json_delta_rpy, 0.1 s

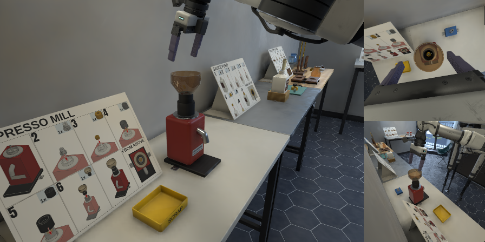R 850 -101 384, 30 -4 -95, -17 -99 -1, 110. Camera 524 583 471, 41 -83 -38, -90 -44 -1

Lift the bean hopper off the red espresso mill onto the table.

{"arm": {"position": {"x": 0.9, "y": -1.4, "z": -8.2}}}
